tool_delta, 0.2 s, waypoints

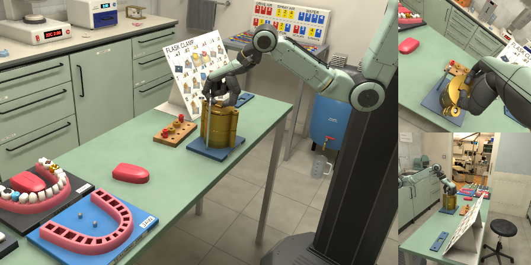R 98 486 1081, 2 99 -12, -86 7 50, 8, tips 23 36 129, 24 74 131, 8 54 76, -14 52 68. Base. Camera 1489, 3 48 88, 100 -6 0

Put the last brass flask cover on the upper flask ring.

R499500500500500500492t502517491i503484491m500500500r500500500 B500500500
